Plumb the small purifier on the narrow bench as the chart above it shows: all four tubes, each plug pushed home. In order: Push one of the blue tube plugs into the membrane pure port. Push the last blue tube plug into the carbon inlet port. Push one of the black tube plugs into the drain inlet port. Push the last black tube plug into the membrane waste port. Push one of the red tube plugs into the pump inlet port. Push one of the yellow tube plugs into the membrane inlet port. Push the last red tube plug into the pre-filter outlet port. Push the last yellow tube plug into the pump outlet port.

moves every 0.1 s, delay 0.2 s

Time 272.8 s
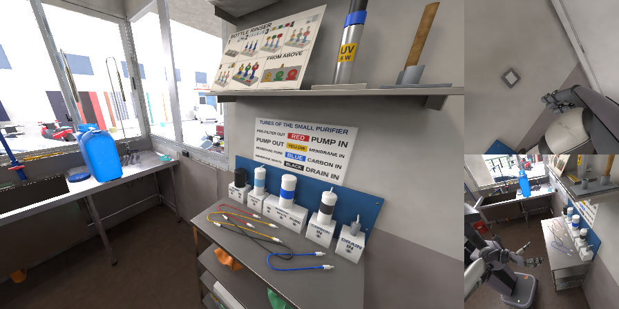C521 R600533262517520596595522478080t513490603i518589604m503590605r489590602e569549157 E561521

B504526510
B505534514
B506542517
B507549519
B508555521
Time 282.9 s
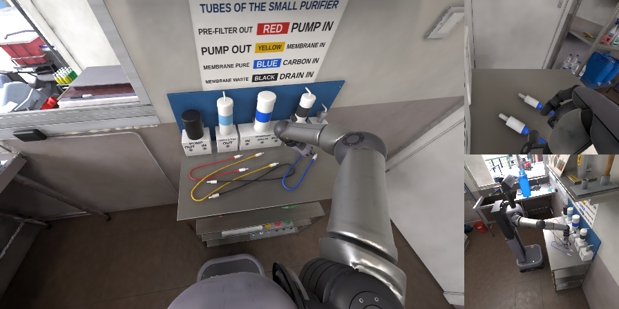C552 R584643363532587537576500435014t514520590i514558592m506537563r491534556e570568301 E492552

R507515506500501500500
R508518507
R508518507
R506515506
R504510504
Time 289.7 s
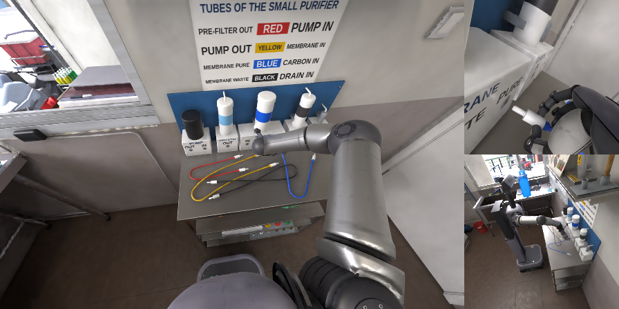C552 R557644367517590540598479506003t515527590i518547592m506538552r491536546e562562304 E492552

hold
hold
hold
hold
Rt503509496
R500500501
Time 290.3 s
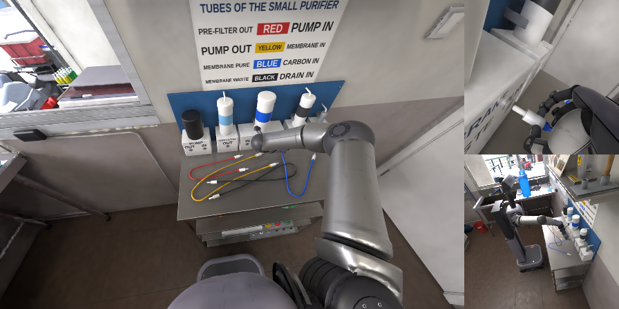C552 R557644368517591539598480504003t515527590i518547592m506538552r491536546e562562304 E492552

R499500503
R499500504
R498499504
R499499504
Rt502510496i500490494
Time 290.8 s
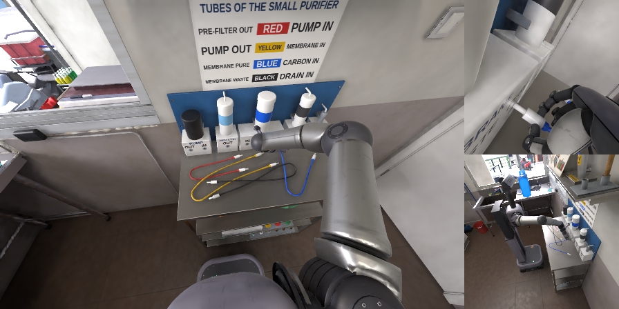C552 R557644369517591539598479504003t516527590i518547592m506538552r491536546e561563304 E492552

Rt502512495i500488493
R498499503t503514494i499487491
Rt503516492i498485489
Rt504517491i502485490
Rt504519490i503484490
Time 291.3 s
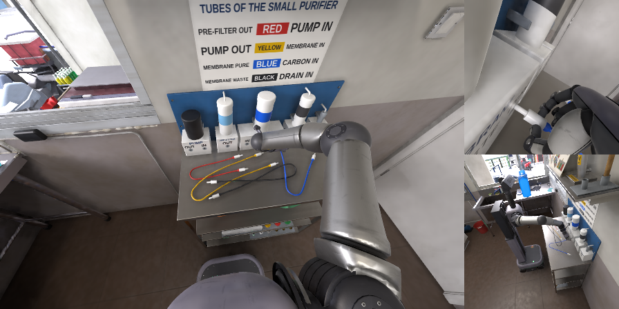C552 R557644370517590539598479504003t515527590i516547591m506538552r491536546e561563305 E492552

hold
hold
R499499500i504484489
R500499498
R500499496
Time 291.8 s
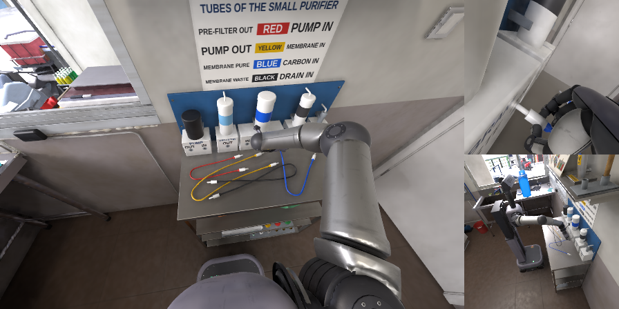C552 R557644370517590539598479504002t515528590i515547592m506538552r491536546e561563305 E492552

R501499496
Rt503513494i503487492
R499498498t502508497i502491495
Ri502492496
Rt500508497
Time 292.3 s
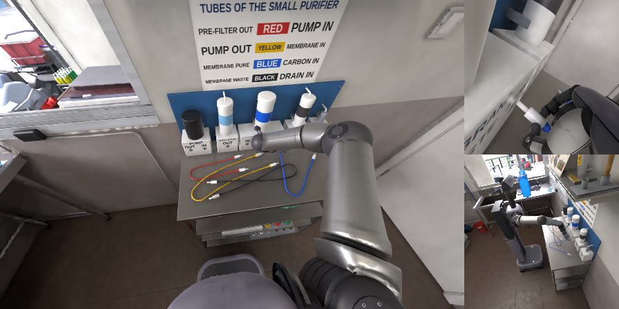C552 R558644369517590539598479504002t518528590i515548592m506538552r491536546e561563304 E492552

Ri501491495
hold
hold
hold
hold
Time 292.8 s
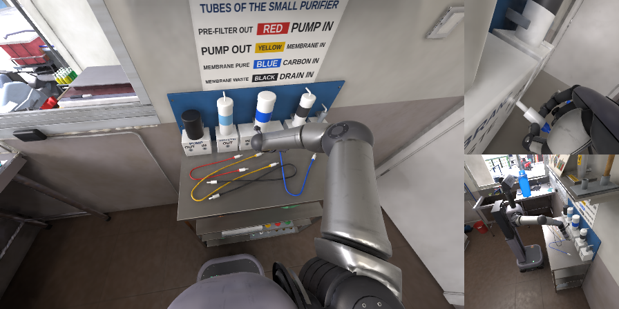C552 R557644369517590539598480504003t517528590i516548592m506538552r491536546e561563304 E492552

R499499498499499499500
R498499497498498499500
R497499497496496499500
R496499497495495499500
R497499497496495500500
R498499497497497500500
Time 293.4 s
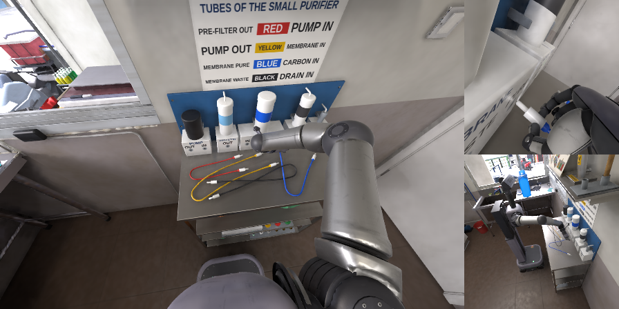C552 R557644368517591537597479508003t517528590i516548592m506538552r491536546e561562304 E492552

hold
hold
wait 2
R499499499500499500500
hold
R498499501
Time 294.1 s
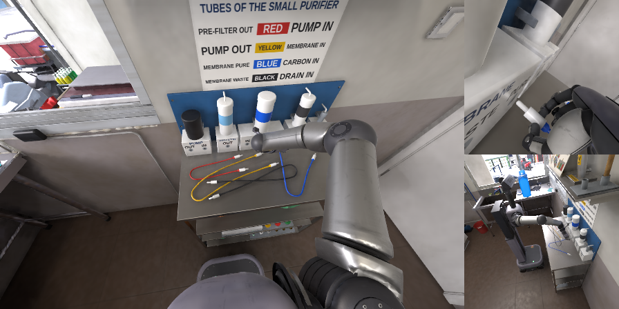C552 R556644367516593534597479512003t517528590i516548592m506538552r491536546e562562304 E492552

R498498503
R497498505
R498499505t499508497i501490494
R498499504
R499499503
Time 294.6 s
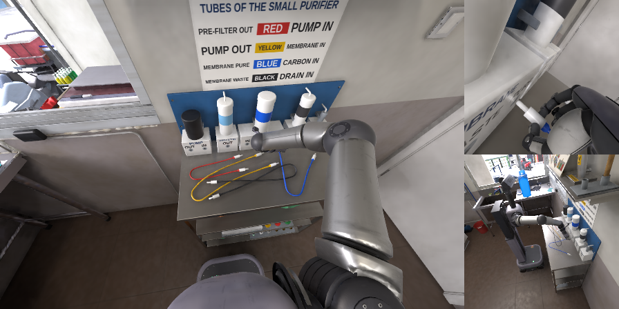C552 R556644368515593534597479513003t517528590i516548592m506538552r491536546e561562304 E492552

hold
hold
hold
hold
R499498503500497499500
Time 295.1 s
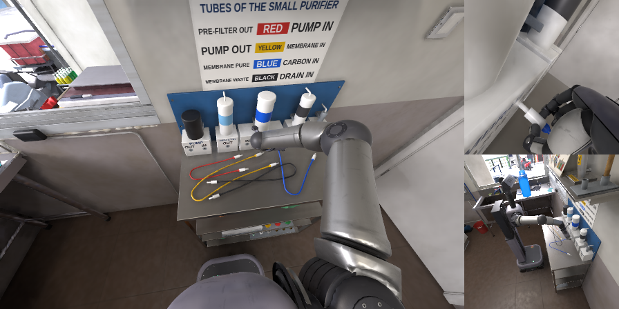C552 R556644370515593534597479513003t516527591i515548592m506538552r491536546e560562304 E492552

R500496506500494499500
R499496508
R498497509t501510496i503489493
R497498510500501500500t501512494i503487491
R496498508500502500500t501514493i503486490
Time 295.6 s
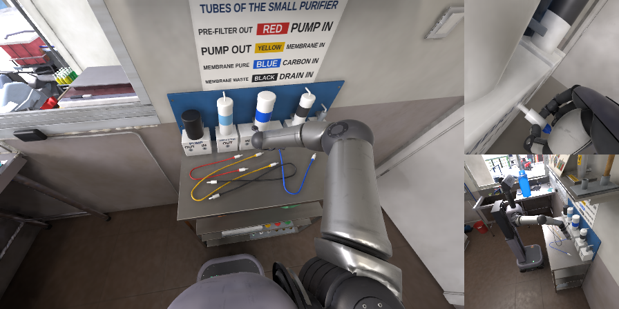C552 R556644372514593535596478518003t515527591i515548592m506538552r491536546e560562305 E492552

R495497508501502500500t502515492i504484489
R494497508501502500500t503516491i504483488
R493498509t504517491i504482487
R493499509500501500500
R494499509t503517491i504482488
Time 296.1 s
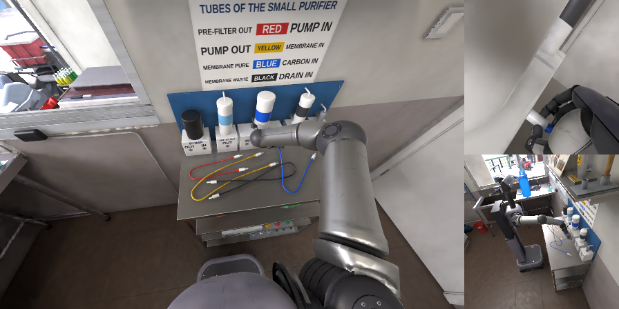C552 R555644374516593534597478514002t514528590i515548592m506538552r491536546e558563306 E492552

R496499508500498500500
R499498502500496500500
R500498499500494500500
R500499499
hold
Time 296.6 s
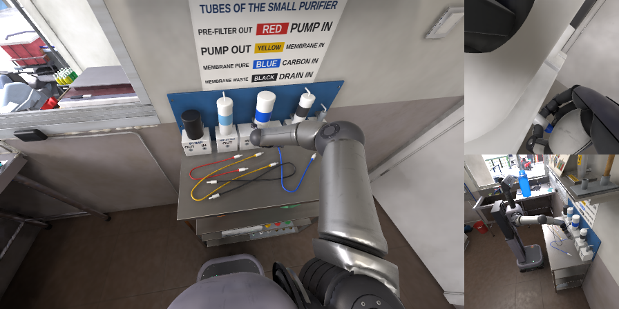C552 R555644375515593534596479516002t513529590i515548592m506538552r491536546e558564306 E492552

hold
hold
R499499498
R499499496
R500499496
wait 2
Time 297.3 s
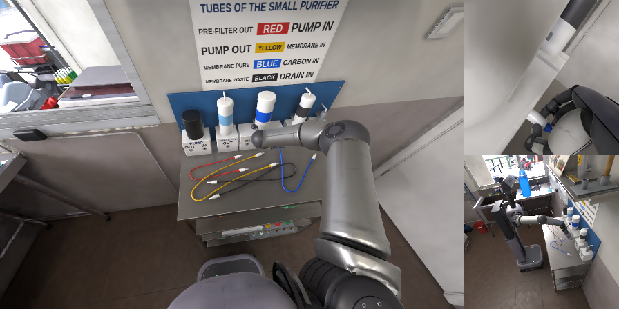C552 R556644373514593535596478519002t515529590i515548592m506538552r491536546e560562304 E492552

hold
R499498499
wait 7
Rt501516491i504483488
R499499498t500508496i502491495
R500499497t500499500i500499500
R500499496t500498500i500501500
Rt500497500i499502500
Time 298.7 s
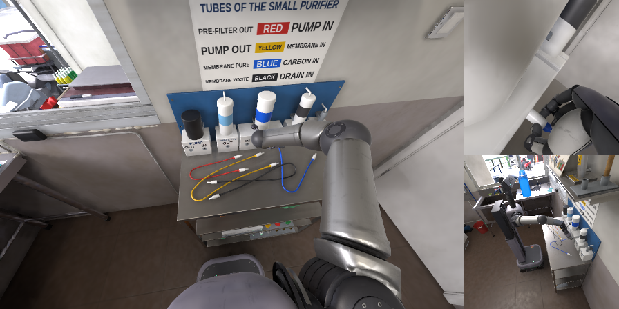C552 R556644373514593535596478519002t515528590i516548592m506538552r491536546e560562304 E492552

Rt499497501i499503499
Rt499493501i499510499m500499503r500499502
Ri499509499m500499506r500498505
Rt499497499i499506499m500499507r500498506
Rm500499506r500498505
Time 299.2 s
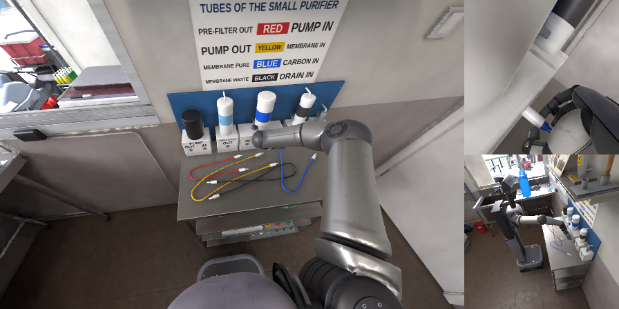C552 R556644373514593535596478519010t515523591i515553592m506538553r491536547e560562304 E492552

Rm500500504r500499504
R499499499r500500503
Rm500500502
hold
hold
hold
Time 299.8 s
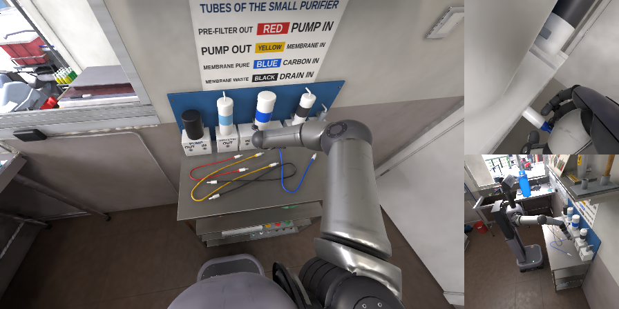C552 R556644373514593535596478519015t514520590i514559591m506536562r491534555e560562304 E492552

hold
R499495498
R498489496
R498480491501502500500
R499470486501505501500
R507470482502510502500
R519476479503516503500
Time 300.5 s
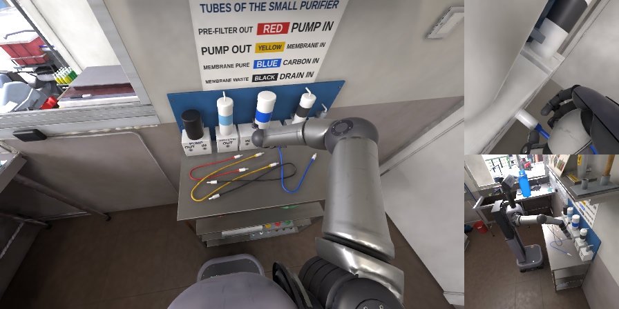C552 R555640371514593535596479518015t514520590i514559591m506536562r491534555e561560303 E492552

R529486479505520503500
R533493480505522504500
R535498481505522504500
R535501481505522504500
R536502482506522504500
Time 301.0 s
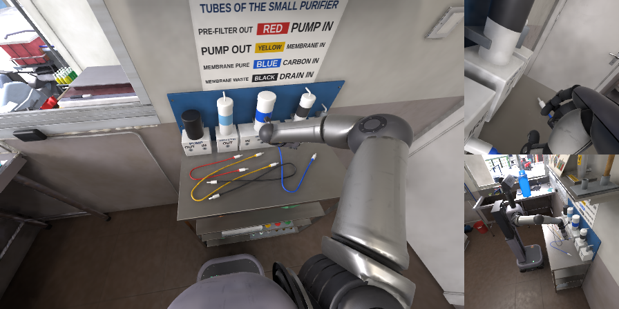C552 R567632362519591536598484488015t514520590i514559591m506536562r491534555e571554298 E492552

R536503484507522504500
R536506485507522504500
R537510487507522504500
R536515490506521504500
R533520495506519503500
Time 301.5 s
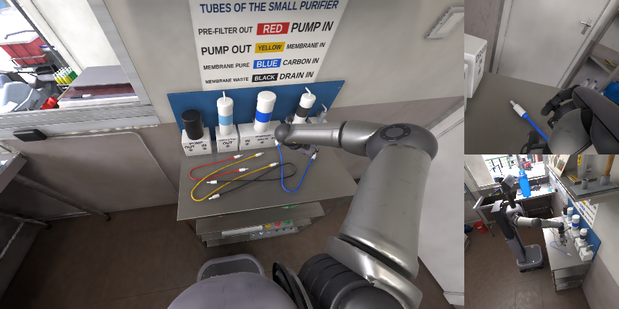C552 R584634355526589538589493455015t514520590i514559591m506536562r491534555e579557294 E492552

R525521499505514503500
R516518502504509501500
R508512502502504501500
hold
R500501500
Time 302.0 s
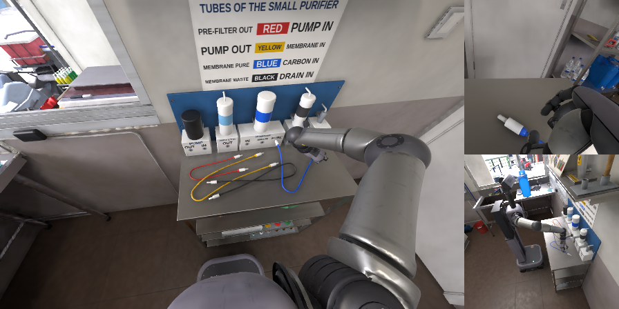C552 R594642355530588538578500438015t514520590i514559591m506536562r491534555e580562294 E492552

hold
hold
R501503502
R504508504
R506515506
R507518507
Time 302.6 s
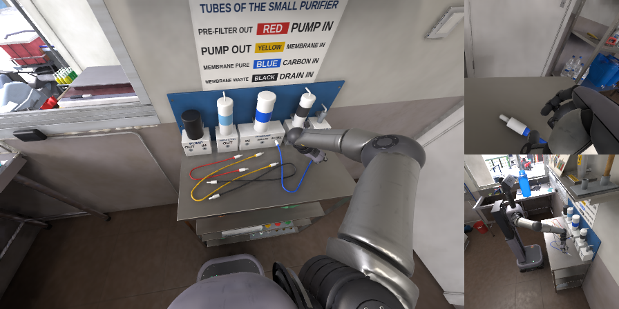C552 R595644356530588538578501438015t514520590i514559591m506536562r491534555e579564295 E492552

R506518508
R506515506
R504510504
R502506502
hold
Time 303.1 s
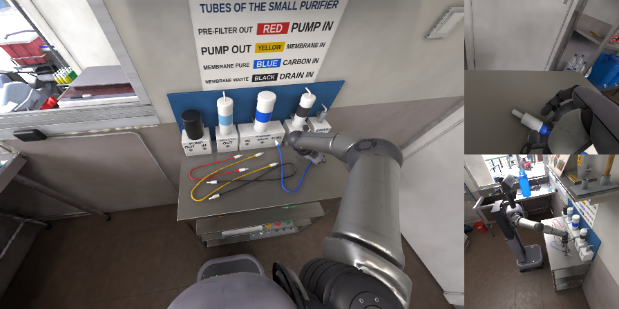C552 R598652359530588538578500438015t514520590i514559591m506536562r491534555e576570298 E492552

hold
Rm499501500
hold
hold
Rm500500501
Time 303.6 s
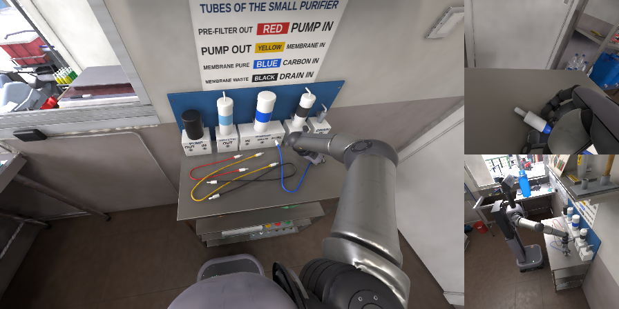C552 R598653359530588538578500438015t514520590i514559591m505537562r491534555e576570298 E492552

R500499500t500505500i500495500
hold
hold
Ri501495500
hold
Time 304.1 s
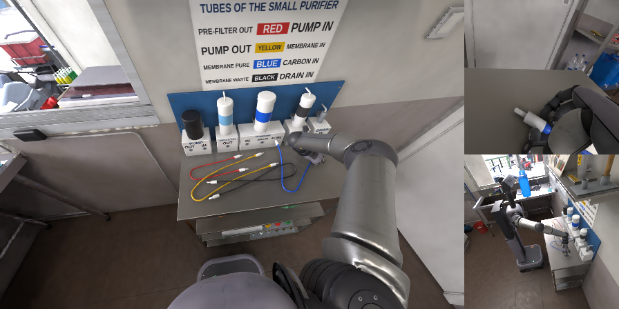C552 R599652359530588538578500438009t514524590i515555591m505537562r491534555e576570298 E492552

Rt500501500i500495500
Rt500502500i500495500
Rt500503500i500495500
Rt500499500i500499500
R499500499t501506497i501493496m500500499r500500499
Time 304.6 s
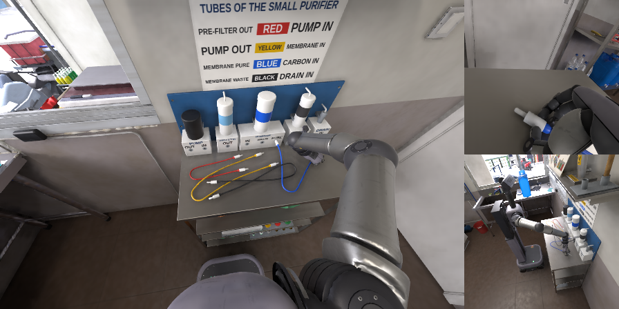C552 R599652359530588538578500438005t514526590i515550592m505537562r491534555e576571298 E492552

R499501499t502514494i503487492m500500497r500500497
Rt503519490i504483488
R499501499i503484490m500500497
R499502499m500500497r500500498
Rr500500498
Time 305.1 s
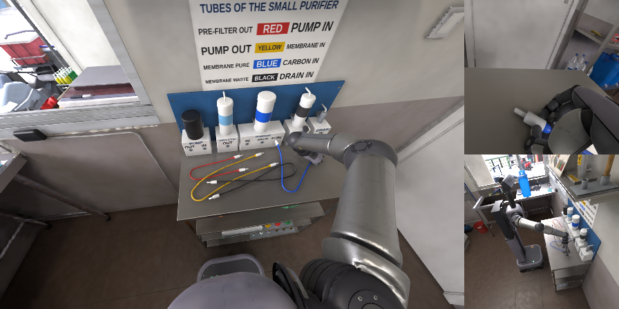C552 R599653359530588538578500438002t515527590i516548591m505537559r491534552e576571298 E492552

R500502500i503483489m500500497r500500498
hold
Rm500500498r500501498
Rt502518491m500500498
R500501499
